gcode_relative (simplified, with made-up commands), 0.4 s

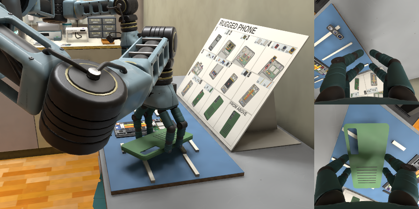R 421 -160 62, 0 -7 -100, -52 85 -6, 76, tips 19 -46 131, 19 47 131, -19 47 131, -19 -46 132. L 446 296 115, 12 -7 -99, 50 87 0, 12, tips 19 14 131, 19 -14 131, -19 -14 131, -19 14 131. Base. Camera 264 -749 384, 23 90 -36, 97 -24 2

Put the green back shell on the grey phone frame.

T1 G91 G1 X-1.1 Y40.0 Z-0.3 A1.5 B1.7 C36.0 S61.8
T2 G91 G1 X0.0 Y0.3 Z-0.1 A0.0 B0.0 C0.0 S12.1
